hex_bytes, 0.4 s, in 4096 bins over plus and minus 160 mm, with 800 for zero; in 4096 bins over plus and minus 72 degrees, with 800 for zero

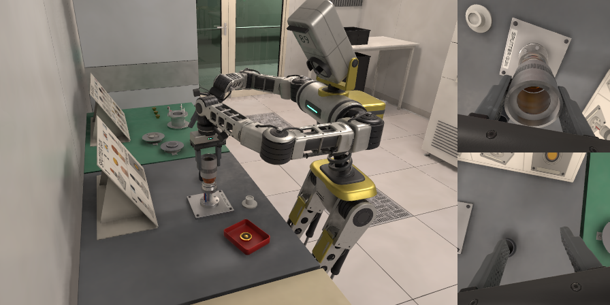R -126 540 1291, -50 84 -19, -62 -19 76, 68. L -67 569 1054, 0 100 0, -91 0 -41, 58. Base. Camera 740, 0 45 90, 100 0 0

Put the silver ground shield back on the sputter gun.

80080080080080080061680B8018B080080080091B800800800
